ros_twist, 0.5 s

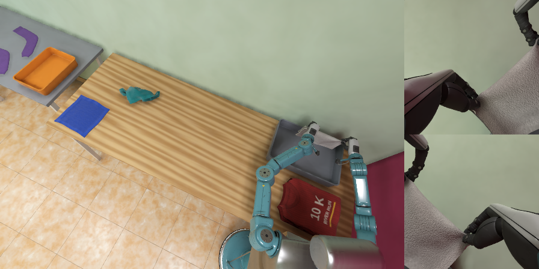R 826 -105 234, 64 8 -76, 76 9 65, 0, tips 16 37 125, 21 52 126, 2 49 125. L 826 104 233, 64 -8 -76, -76 9 -65, 1, tips 15 -38 125, 20 -54 127, 3 -54 126. Base. Camera -25 567 1296, 43 11 -90, 40 -91 8

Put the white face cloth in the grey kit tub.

right_twist: {linear: {x: 0.040, y: -0.007, z: -0.045}, angular: {x: 0.01, y: -0.04, z: 0.00}}
right_gripper: {position: 0.000}
right_thumb: {thumb_x: 0.000, thumb_y: 0.000, thumb_z: 0.000}
right_index: {index_x: 0.000, index_y: 0.000, index_z: 0.000}
right_middle: {middle_x: 0.000, middle_y: 0.000, middle_z: 0.000}
left_twist: {linear: {x: 0.040, y: -0.005, z: -0.044}, angular: {x: 0.00, y: -0.04, z: 0.00}}
left_gripper: {position: 0.000}
left_thumb: {thumb_x: 0.000, thumb_y: 0.000, thumb_z: 0.000}
left_index: {index_x: 0.000, index_y: 0.000, index_z: 0.000}
left_middle: {middle_x: 0.000, middle_y: 0.000, middle_z: 0.000}
cmd_vel: {linear: {x: 0.000, y: 0.000}, angular: {z: 0.000}}
